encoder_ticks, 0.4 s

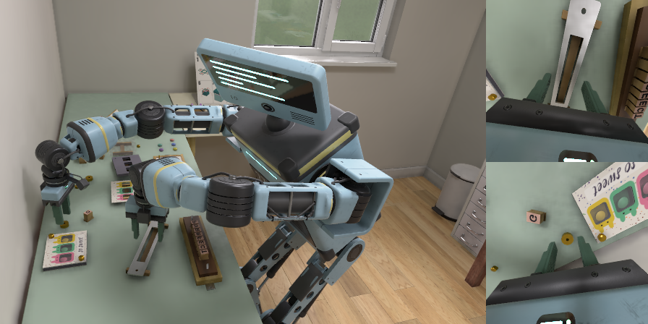R joints 127 18 -112 40 -70 81 -131, 697 -257 42, -1 0 -100, 51 86 0, 41. L joints 134 0 -108 81 -75 74 -46, 494 -63 49, 0 0 -100, -83 56 0, 60. Torso joints 340. Base. Camera 754 797 803, -48 -73 -48, -86 49 10
3490,2256,772,2498,1246,2972,561,41,3570,2045,817,2974,1200,2894,1520,60,340,0,0,2048

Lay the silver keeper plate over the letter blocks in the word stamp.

3490,2256,770,2503,1242,2966,565,41,3571,2047,817,2979,1198,2892,1523,60,340,0,0,2048
